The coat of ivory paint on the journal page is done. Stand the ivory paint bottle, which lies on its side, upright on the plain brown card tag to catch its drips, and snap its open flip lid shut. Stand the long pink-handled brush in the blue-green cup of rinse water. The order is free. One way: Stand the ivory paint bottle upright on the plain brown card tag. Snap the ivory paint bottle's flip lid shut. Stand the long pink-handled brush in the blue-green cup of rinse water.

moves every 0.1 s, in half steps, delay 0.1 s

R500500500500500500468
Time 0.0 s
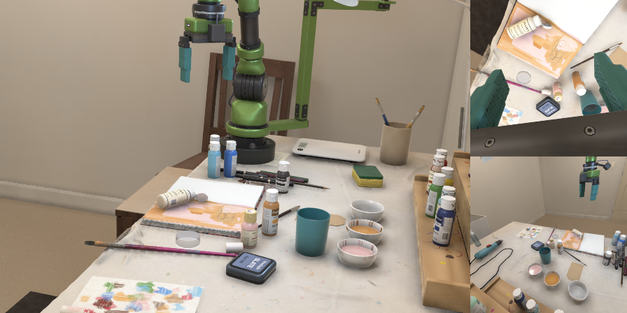C518 R489559569500600500586500552094e510506644

R499508498498506501500
R497522499492514501500
R495534498487524501500
R494544496484530502500
R494548496484532502500
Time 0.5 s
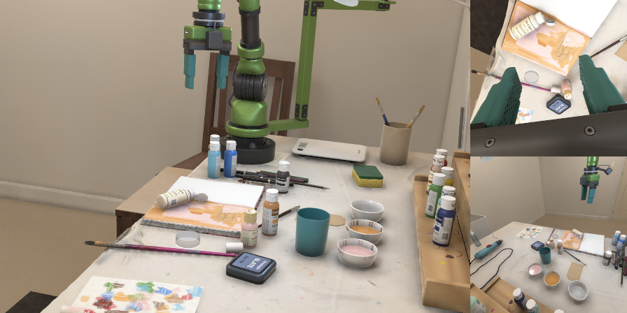C518 R488564568499600493592504540062e510505647

R494548496482534503500
R494548496482534503500
R494550496481534501500
R492550497481534501500
R492548497484534502500
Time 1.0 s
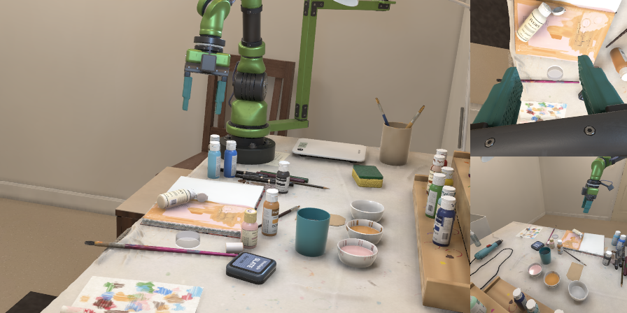C518 R487578567492597478599510508062e512503652

R492548497484534502500
R492548497482534503500
R490548497482534503500
R490548497482534503500
R490550497481534501500
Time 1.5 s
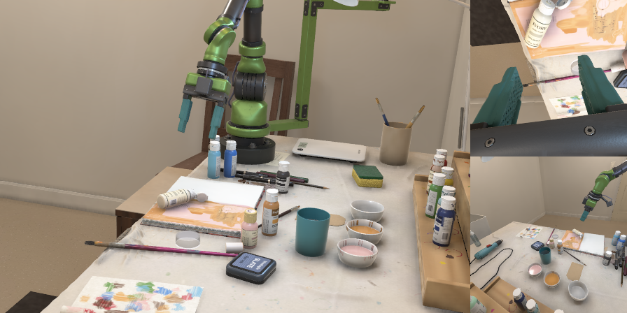C518 R484591567481592467596511475062e513503653

R490550497481534501500
R488552496484534502500
R490552496484534502500
R490552497482536503500
R490552497481536501500
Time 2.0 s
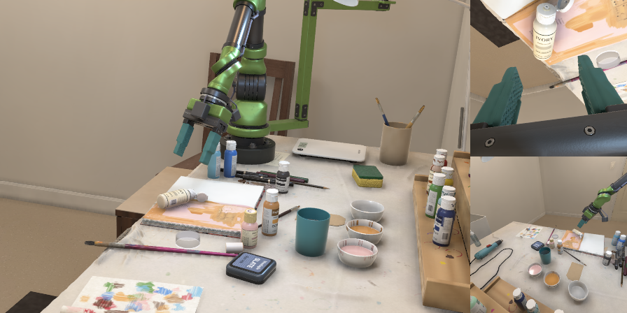C518 R482605566468586460583506445062e515505646

R490546496483530500500
R490540496487522501500
R492524497492514501500
R497510499
hold
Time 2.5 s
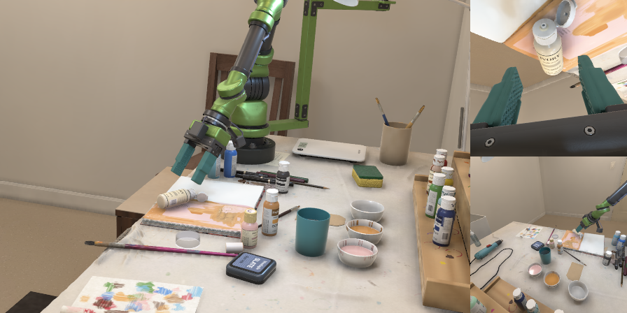C518 R479615565458581458571500429062e528511634

R500500500
hold
R496508495500502500500
R488524487
R481538480
R477544475
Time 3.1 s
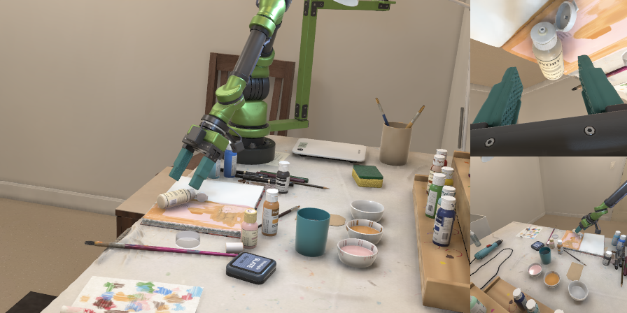C518 R478619563458581459570500428062e529513631

R480540478
R485530484
R490518491
hold
hold
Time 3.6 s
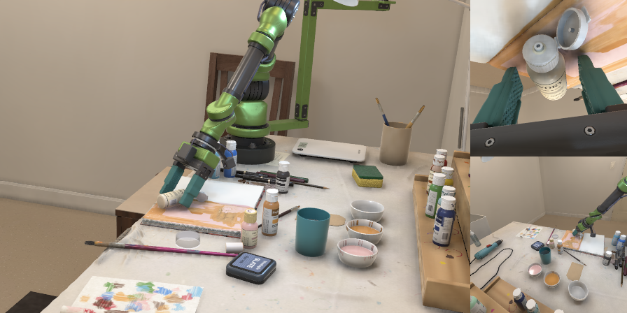C518 R474627559458581459570500428062e531521620

hold
R500500500500500500468
hold
hold
hold
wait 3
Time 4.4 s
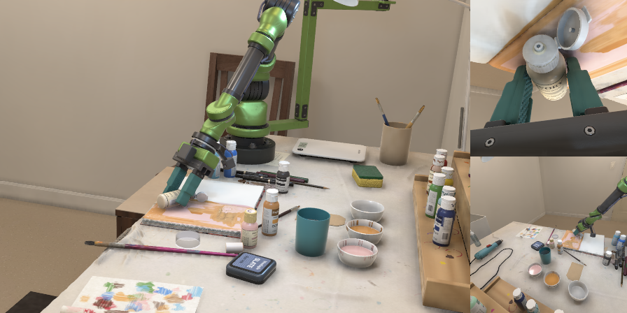C518 R473627559458581459570500428033e531521620

hold
R507486501505504491496
R515466500509506485500
R530454499511506480500e402454557
R548460502513506473500e434472544
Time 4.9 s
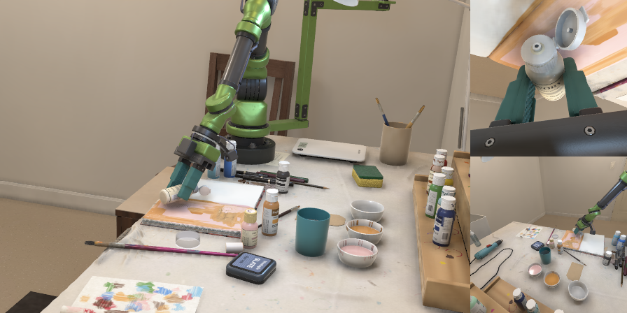C518 R476622559462585464567499426033e519515625

R562472503516508470500
R567480501518508469500
R571484499517508467500
R574486500517508467500
R574490502518508469500
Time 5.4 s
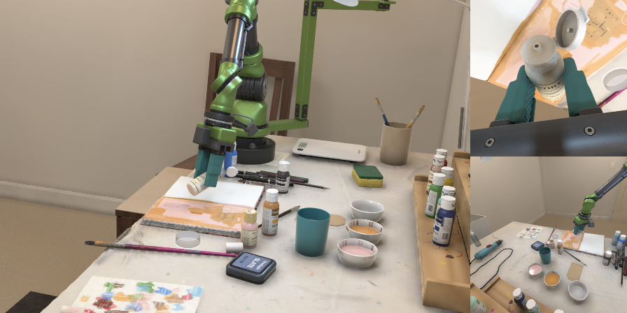C518 R493616559486597479560492420033e508512632

R574492500518508469500
R574492500518510469500
R574494500518510469500
R574494500518508469500
R574494502516508470500
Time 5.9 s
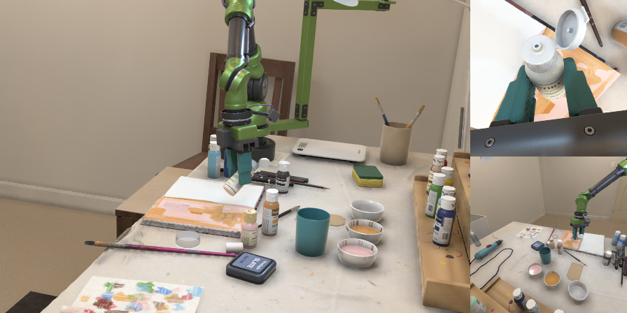C518 R513614559514599496550490414033e505514628

R574494502516510470500
R574496500518510469500e484522476
R573496498518510469500
R573496498518510469500
R574498500515508468500
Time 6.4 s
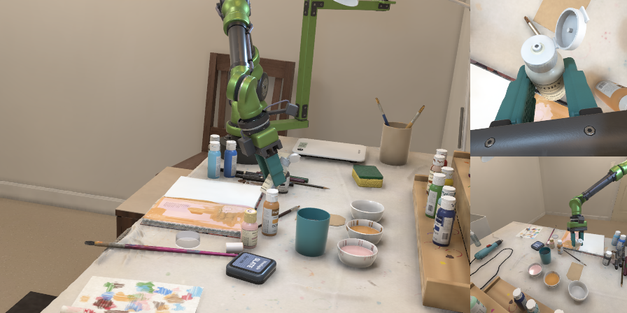C518 R533612559541591509539491408033e502519622

R571500499515508468500
R568504498518510469500
R566506499518510469500
R565514500516510470500
R558522498516510470500
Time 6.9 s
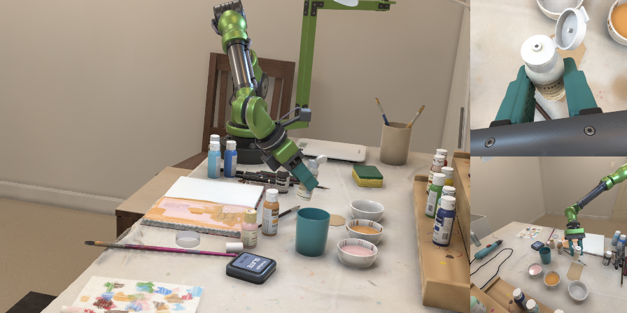C518 R552613559567573517529496405033e500528614

R540530499512508476500
R522534500508504484500
R508524499505502491500
R502510499
R500502500
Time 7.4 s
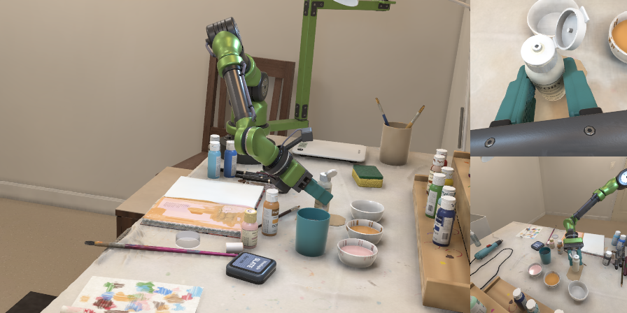C518 R560620559578559520524500403033e497538606

hold
hold
R500506500
R500512500
R500516500
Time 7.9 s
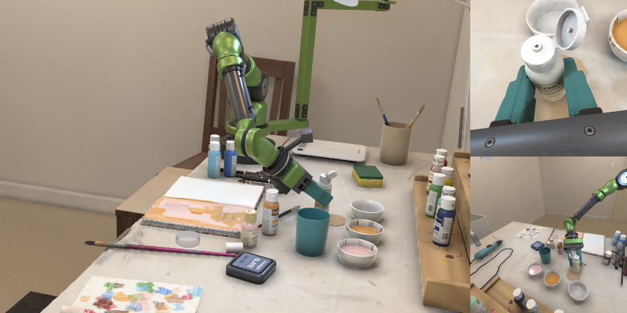C518 R560621559578559520524500403033e497538606

R500516500
R500512500
hold
hold
R500502500500500500521
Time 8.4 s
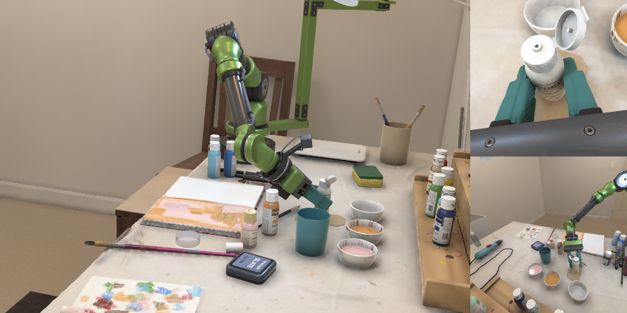C518 R560623559578559520524500403033e497540605

hold
hold
hold
hold
hold
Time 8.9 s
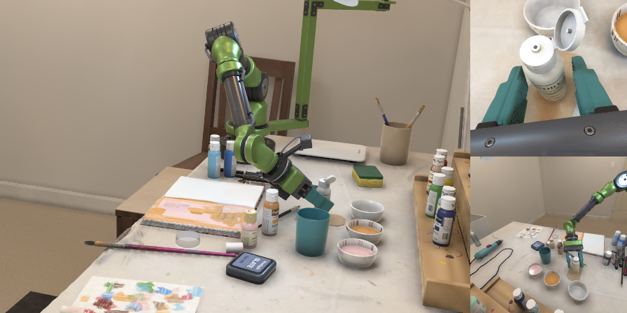C518 R560624559578559520524500403054e497540605

hold
hold
R500498500499496509500
R499498498499492520500
R501496497501488528500
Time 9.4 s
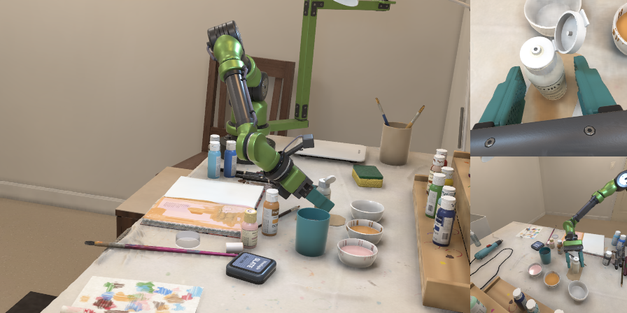C518 R560624559575562521526501404054e498540605

R501496497502484532500
R501494497500484532500
R499494498499486535500
R499494498496488534500
R499494498492492533500
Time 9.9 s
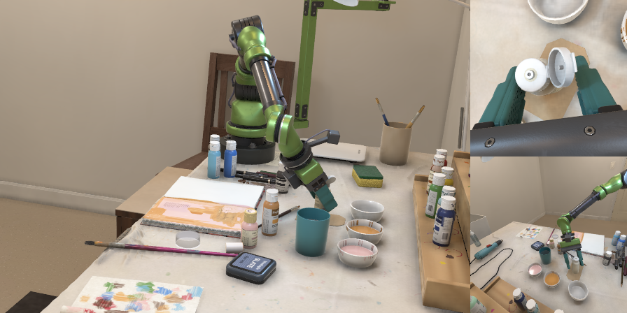C518 R560622558550581530537511408054e511536605

R497492497488494535500e540474518
R497490499486494536500e539474521
R497490499484496535500
R497490499486496534500
R497490499486494534500
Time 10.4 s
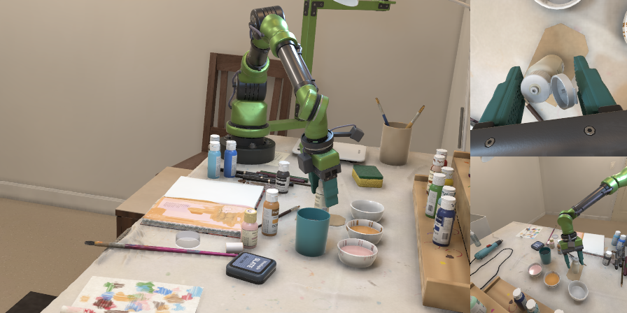C518 R559620558520596521538512408054e523529610

R497490499488496533500
R497492499489496526500
R499492498490498519500
R499494498488500507500
R501496497483500496500
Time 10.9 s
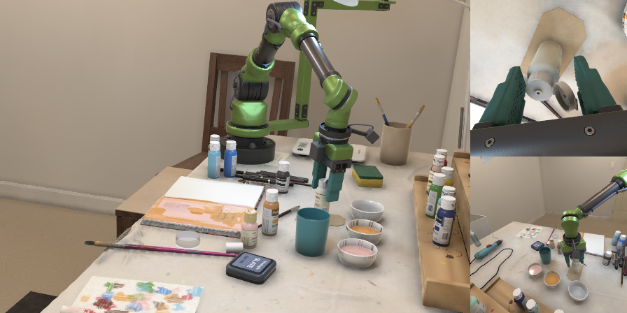C518 R559617558496599510538511408054e533526615

R500496496477500490500
R501496497474500489500
R501496497474500489500
R502496499474500489500
R500496500474500489500
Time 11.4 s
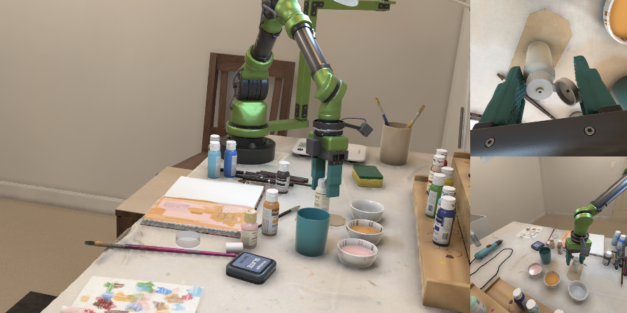C518 R559616557505599488538487408054e530518623

R500496500474498489500
R500496500474498489500
R499496503474500489500
R499498503474500489500
R498500501474500489500
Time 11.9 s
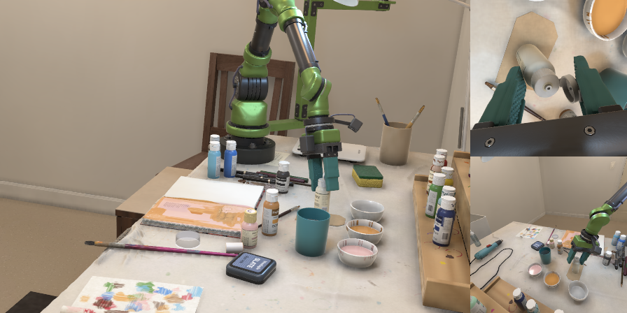C518 R559615557515592464536461415054e527512631

R498500501479500491500
R499494503484500493500
R495474513490500497500
R489456526
R488452529
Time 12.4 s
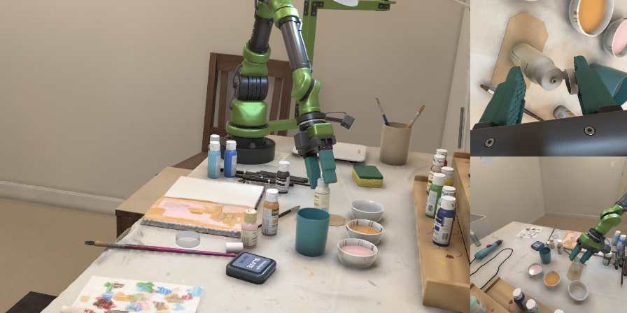C518 R558612559520585451533447422054e525509637

R490458523
R495476515
hold
R500500500
hold
R500498500502500499460
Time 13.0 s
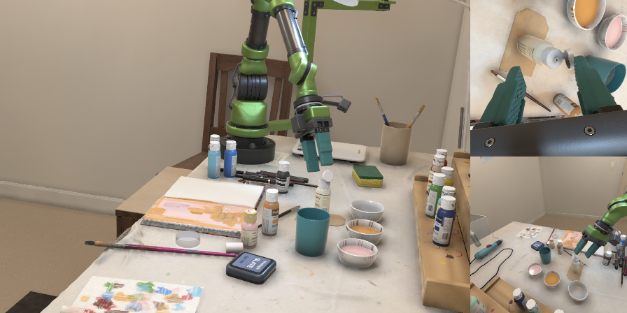C518 R556605564520585451533447422054e522505646

R503494497510500503460
R503488490518500508460
R505482487526500511500
R507480484531500513460
R507484484532500515472e508520451
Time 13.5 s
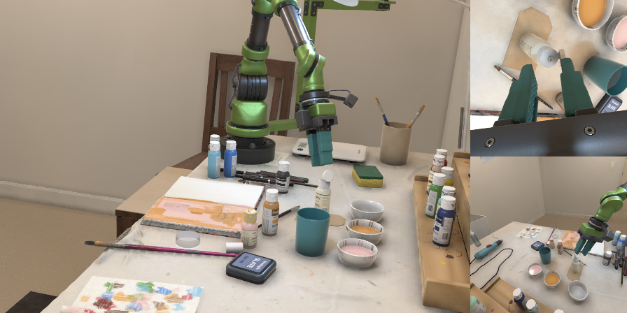C518 R557601562515592465535462415021e523506643

R507492484534500514500
R507502484533500512500
R508508484531500513500
R507510486526500511500
R505508491518500508500
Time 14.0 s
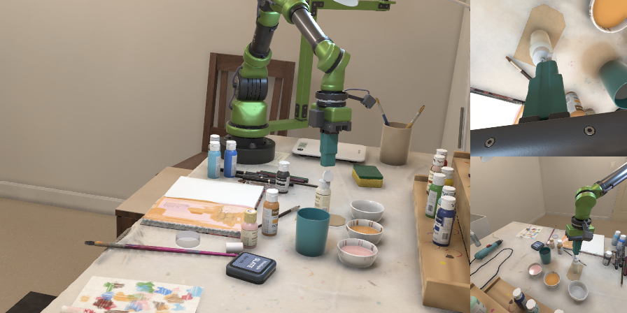C518 R559601557502600494539493408000e527514628

R500510500
R497514508503502501500
R493516516
R492516518
R493516516
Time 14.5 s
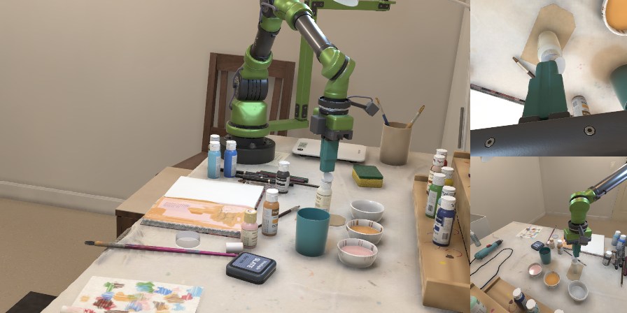C518 R558604559500600500538500408000e529517624

R495518513
R497520508
R497518503
hold
R501504502
